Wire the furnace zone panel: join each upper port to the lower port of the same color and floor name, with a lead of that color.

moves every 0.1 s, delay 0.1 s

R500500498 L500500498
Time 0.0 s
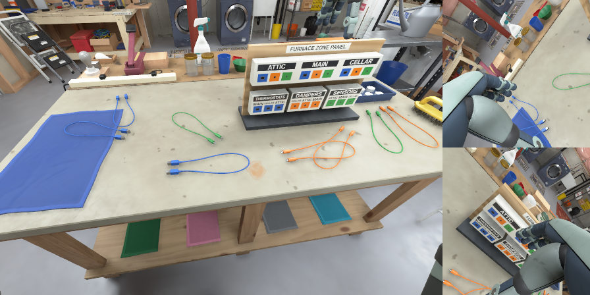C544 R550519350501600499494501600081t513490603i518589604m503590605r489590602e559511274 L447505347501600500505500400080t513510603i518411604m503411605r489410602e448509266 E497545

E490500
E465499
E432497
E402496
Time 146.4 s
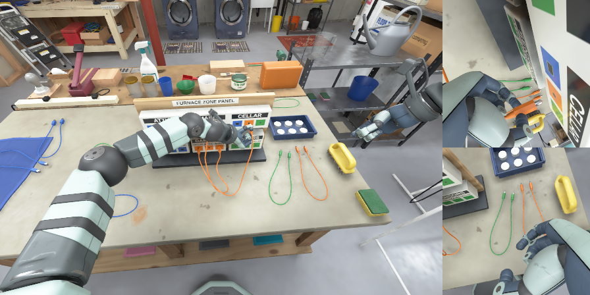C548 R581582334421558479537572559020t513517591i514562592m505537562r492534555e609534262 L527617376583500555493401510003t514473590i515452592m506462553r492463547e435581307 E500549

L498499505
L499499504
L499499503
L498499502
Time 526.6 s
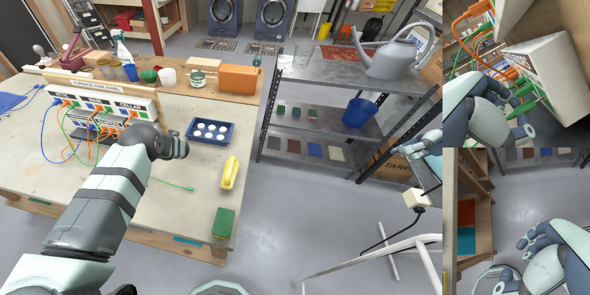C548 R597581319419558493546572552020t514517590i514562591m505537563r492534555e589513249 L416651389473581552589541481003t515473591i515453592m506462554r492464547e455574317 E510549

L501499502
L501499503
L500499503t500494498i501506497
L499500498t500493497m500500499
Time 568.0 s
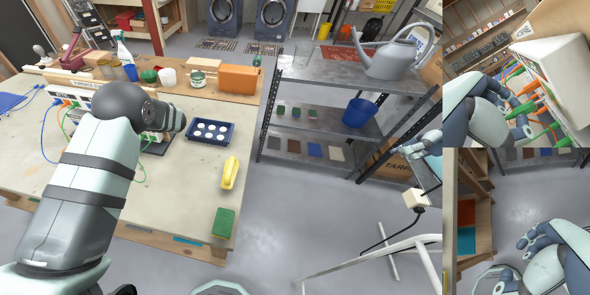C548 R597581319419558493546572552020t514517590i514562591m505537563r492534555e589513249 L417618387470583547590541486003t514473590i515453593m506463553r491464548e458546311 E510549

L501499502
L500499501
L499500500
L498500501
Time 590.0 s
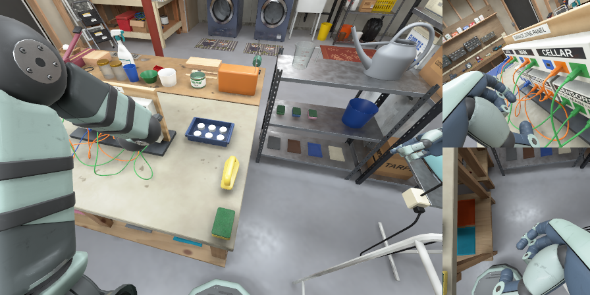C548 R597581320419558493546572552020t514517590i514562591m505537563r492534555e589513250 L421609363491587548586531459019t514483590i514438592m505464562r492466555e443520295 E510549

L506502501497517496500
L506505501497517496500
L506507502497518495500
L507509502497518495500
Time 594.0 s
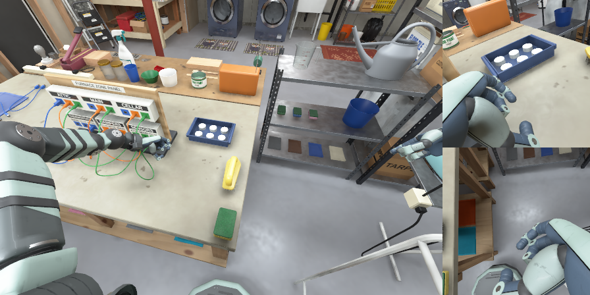C548 R597581319419558493546572552020t514517590i514562591m505537563r492534555e588513250 L442643369553582480465500406019t514483590i514438592m505464562r492466555e404560303 E510549

B499520499
B499524498
B500527498
B500529497
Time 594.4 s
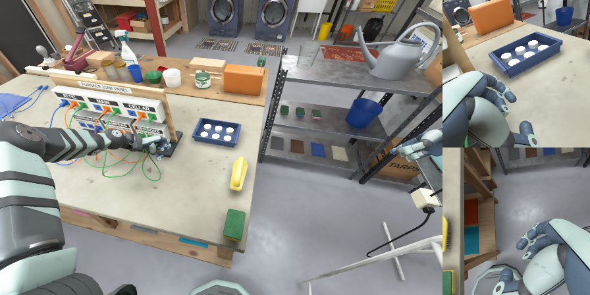C548 R597581319419558493546572552020t514517590i514562591m505537563r492534555e589513250 L442643369554582480465500406019t514483590i514438592m505464562r492466555e405560303 E510549

B499532497
B499536497
B499539497
B499541496
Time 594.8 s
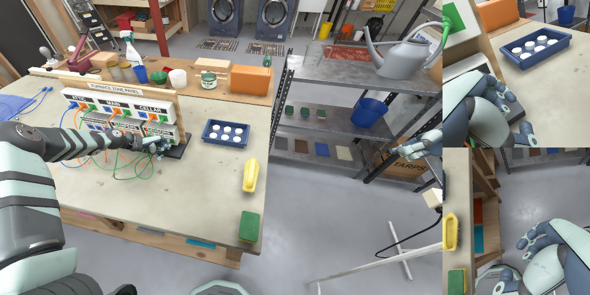C548 R597581319419558493546572552020t514517590i514562591m505537563r492534555e589513249 L442643369553582480465500406019t514483590i514438592m505464562r492466555e405560303 E510549

B499544496
B499547496
B499549496
B499551496
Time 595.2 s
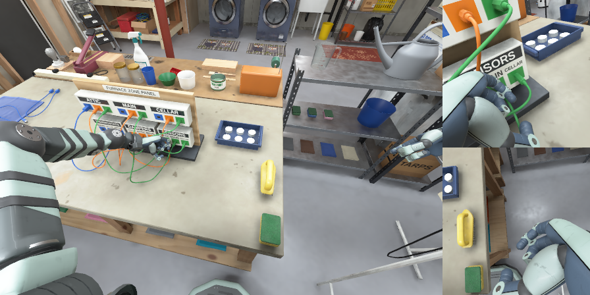C548 R597581319419558493546572552020t514517590i514562591m505537563r492534555e589513250 L442643369553582480465500406019t514483590i514438592m505464562r492466555e405560303 E510549

B499554495
B499556495
B499558495
B499560495
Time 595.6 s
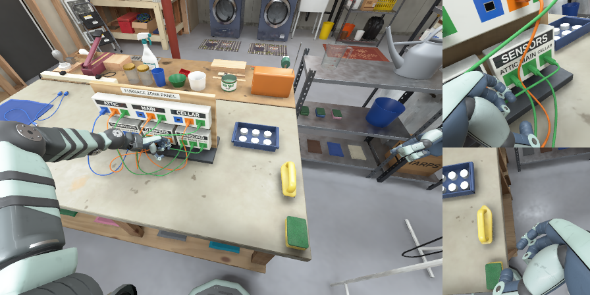C548 R597581319419558493546572552020t514517590i514562591m505537563r492534555e589513250 L442643369553582480465500407019t514483590i514438592m505464562r492466556e405560303 E510549

B499561495
B499562495
B499564494
B499566494
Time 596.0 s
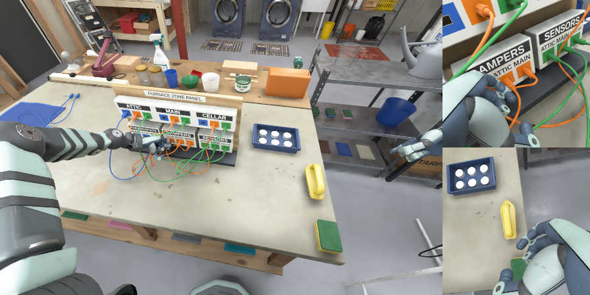C548 R597581319419558493546572552020t514517590i514562591m505537563r492534555e590513250 L442643369554582480465500406019t514483590i514438592m505464562r492466556e406560303 E510549

B499566494
B499567495
L493501500500500499500r500501499 B500500500
hold
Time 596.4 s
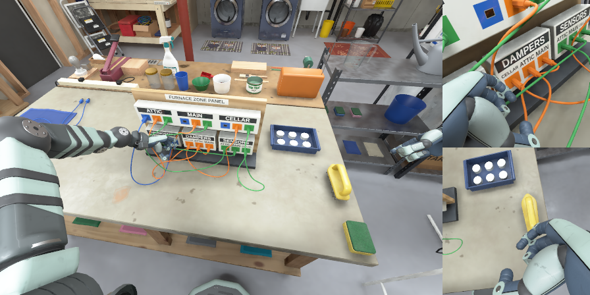C548 R596582320418557493545572552020t514517590i514562591m505537563r492534555e583513250 L447641369550584478458501409020t514483590i514437592m505464562r491465556e403558305 E510549

hold
Lr501501500
hold
L484507504
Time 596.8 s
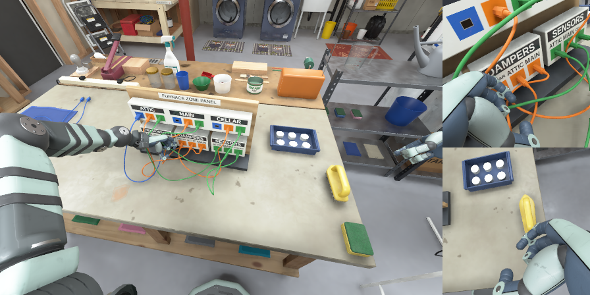C548 R598582319418556493545572552020t514517590i514562591m505537563r492534555e585513251 L447640369549584479459501409019t514483590i514439592m505464562r492467555e404557306 E510549

hold
hold
Lr499499500
hold
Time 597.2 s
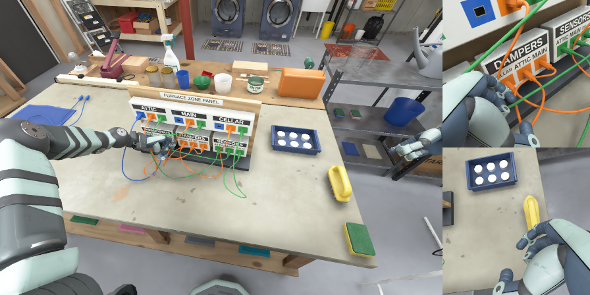C549 R598580319419559492547571552020t514517590i514562591m505537563r492534555e592513249 L449643368553582478460501408019t514483590i514439592m505464562r492467555e410559303 E510549

R505501498 L504498498r499499501
L498500499500500500500
L496501500r500500501
hold
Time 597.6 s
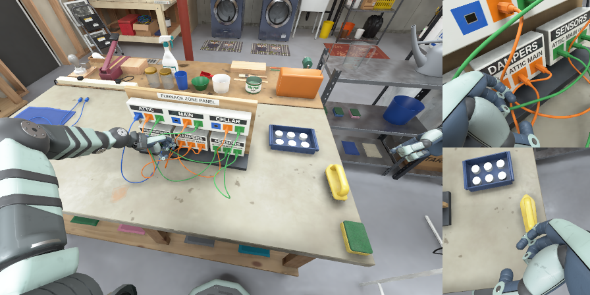C548 R597581320419558493546572552020t514517590i514562591m505537563r492534555e588513250 L447642369552583479460501408019t514483590i514439592m505464562r491466555e406559304 E510549

hold
hold
E503500
E521499
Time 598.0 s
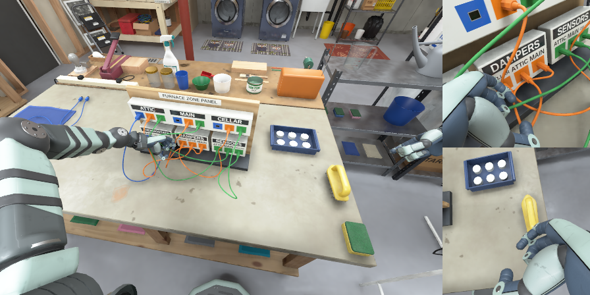C548 R597581320419558493546572552020t514517590i514562591m505537563r492534555e589513250 L447642369552583478460501408019t514483590i514439592m505464562r491466555e408559304 E510549

Lr501500501 E550497
E575496
E583496
E569497
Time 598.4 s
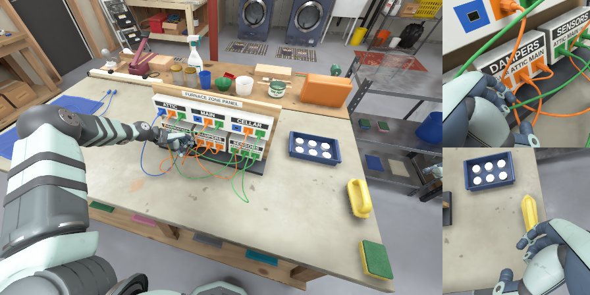C548 R611581302419558506554572543020t514517590i514562591m505537563r492534555e591513234 L471643375548583470445501416019t514483590i514439592m505464562r492466556e421559318 E519548

hold
Lr499500501
hold
Lr499500500
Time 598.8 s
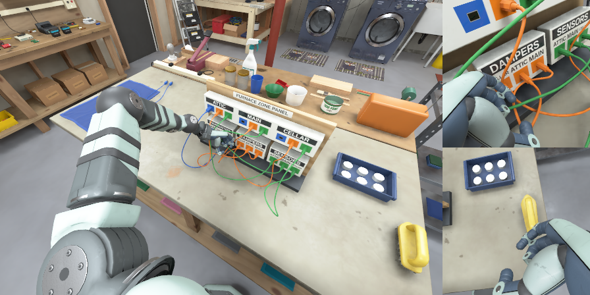C547 R624581274422558525563572530020t514517590i514562591m505537563r492534555e589513213 L505643378539583460427501431019t514483590i514439592m505464562r492466556e443559334 E533548

hold
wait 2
L501498497
L503498495
L506498493
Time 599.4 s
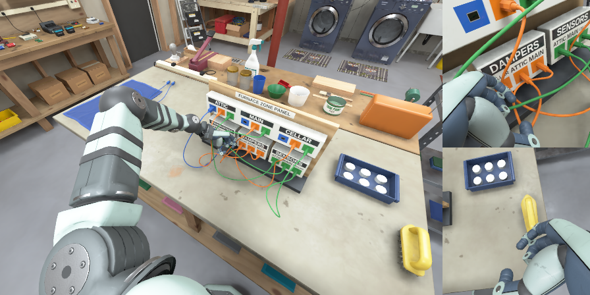C547 R624581273423558526563572529020t514517590i514562591m505537563r492534555e589513212 L507643378539583460427501432019t514483590i514439592m505464562r491466555e444559334 E533548

L509497491
L512496489r501500501
L514495487
L514495486
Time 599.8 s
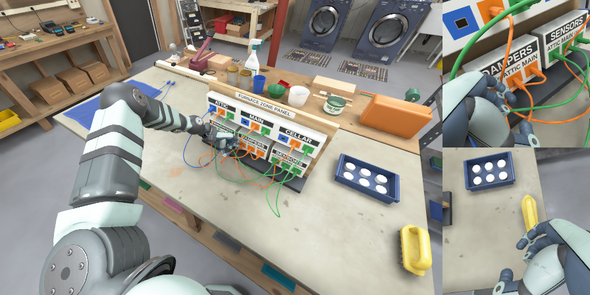C547 R624581273423558526563572529020t514517590i514562591m505537563r492534555e589513212 L511642374539583460427501432019t514483590i514439592m505464562r491466555e446556334 E533548

L513495486
L512494485
L511493485i500499500
L509491484r499499500
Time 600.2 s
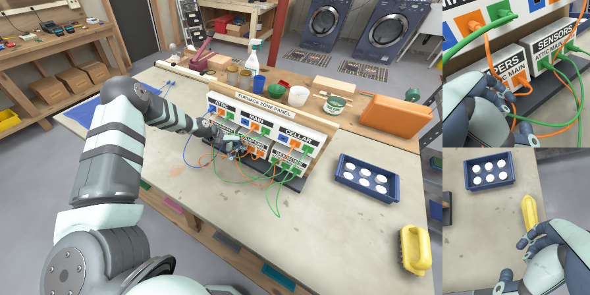C547 R624581273423558526563572529020t514517590i514562591m505537563r492534555e589513212 L517640369539583459427501432019t514483590i514439592m505464562r492466556e448552333 E533548

L508491484
L507491484
L506491484
L506492485r500501500
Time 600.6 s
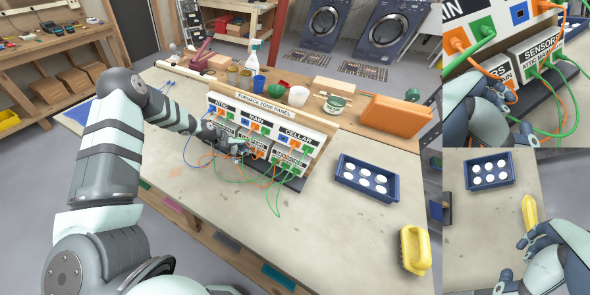C547 R624581273423558526563572529020t514517590i514562591m505537563r492534555e589513212 L521636362539583460427501432020t514483590i514438592m505464562r491466556e449547332 E533548

L505493487r500501499
L504494491
L502496494
hold
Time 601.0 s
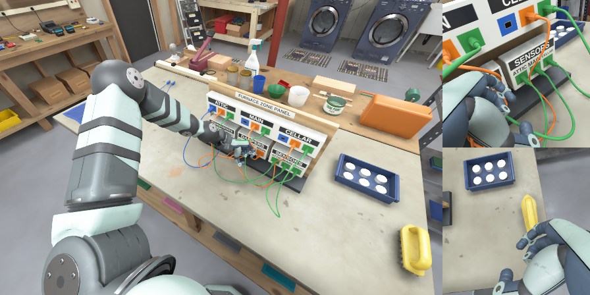C547 R624581273423558526563572529020t514517590i514562591m505537563r492534555e589513212 L523633357539583460427501432020t514483590i514438592m505464562r491466555e450544330 E533548

hold
Li500501500
hold
L500499499r501500500
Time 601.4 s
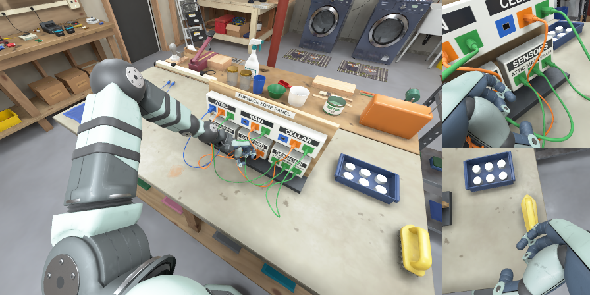C547 R624581273423558526563572529020t514517590i514562591m505537563r492534555e589513212 L524633356539582459427501432020t514483590i514438592m505464562r491466555e450543330 E533548

hold
L499499498500500501500
L498499496499500502500r500500501
L497499493499500504500i500499500
L496499490498500507500
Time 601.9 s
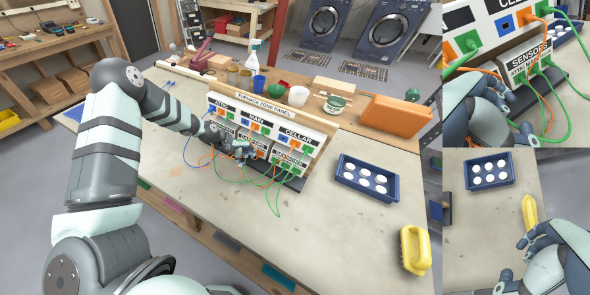C547 R624582273423558526563572529020t514517590i514562591m505537563r492534555e589513212 L523633356538583459427500432019t514483590i514439592m505464562r492466555e450543330 E533548

L495499487496500509500
L494498484496500510500
L493499483496500511500r499499500
L492499483495500512500
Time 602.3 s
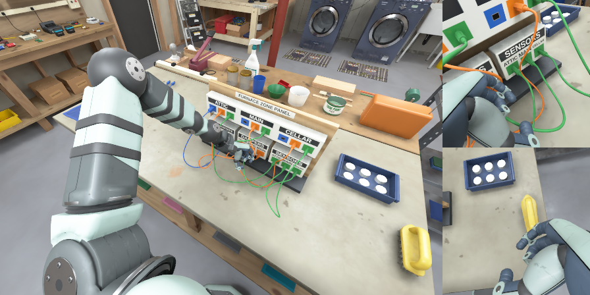C547 R624581273423558526563572529020t514517590i514562591m505537563r492534555e589513212 L521633351528585455428487432020t514483590i514438592m505464562r492466556e453537327 E533548

L491498483495500511500
L491497483496500510500
L491496483497501509500
L490496483497501508500
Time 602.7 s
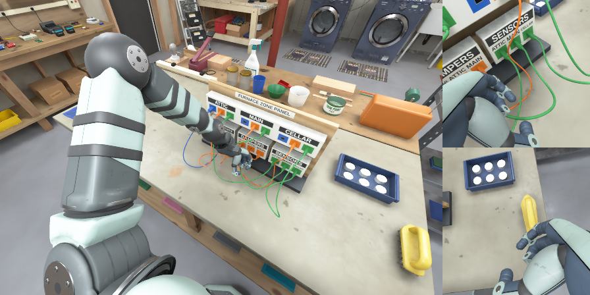C547 R624582273423558526563572529020t514517590i514562591m505537563r492534555e589513212 L518633343514584448432471433020t514483590i514438592m505464562r491466556e458530323 E533548

L490495483497500507500r501501499
L490494484497500507500
L489495483497500507500
L489495483497500507500
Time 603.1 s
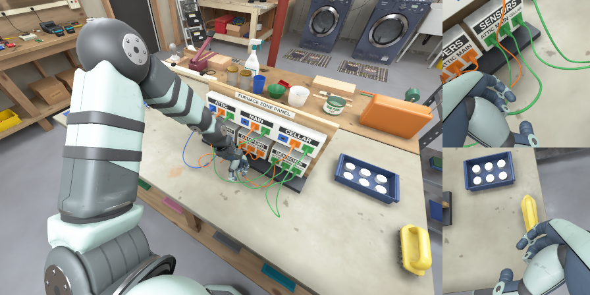C547 R624582273423558526563572529020t514517590i514562591m505537563r492534555e589513212 L513631336504583444435460435020t514483590i514438592m505464562r492466555e460525319 E533548

L490495484497500507500
L491495486497500506500
L493496489498500504500
L495498493499500503500r499500501
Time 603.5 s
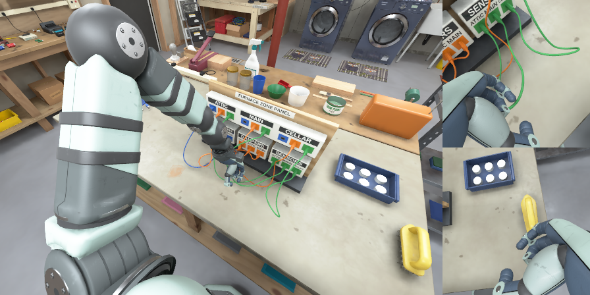C547 R624582273422558526563572529020t514517590i514562591m505537563r492534555e589513212 L509629329496580441440451437020t514483590i514438592m505464562r492466555e461521315 E533548

L497499496499500502500
L498499498i500501500
hold
hold
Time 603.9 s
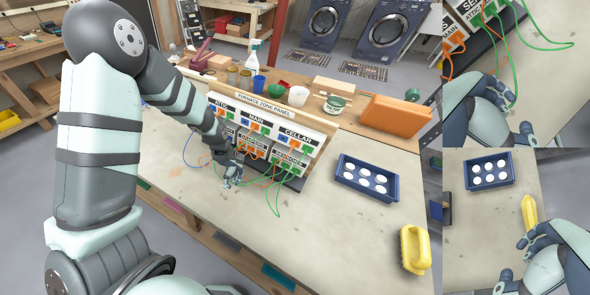C547 R624582273422558526563572529020t514517590i514562591m505537563r492534555e589513212 L508628327493579439442448438020t514483590i514437592m505464562r491466556e462520314 E533548

hold
hold
L498500499r501499499
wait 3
L497498498
L495496495501500499500r500501500
L492494492501500497500i500502499
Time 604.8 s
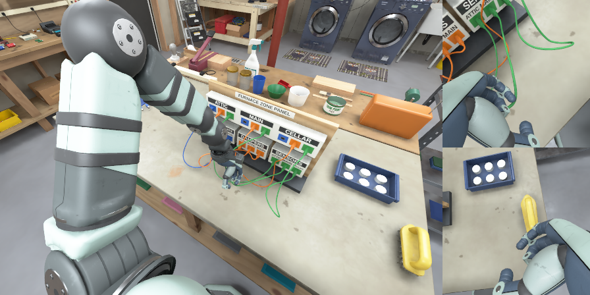C547 R624582273422558526563572529020t514517590i514562591m505537563r492534555e589513212 L507628327493579439442448438020t514483590i514438592m505464562r492466555e462520313 E533548

L489492488501500497500
L485489485501500497500
L481488482501500496500i501507499
L482487482502500495500i501504500
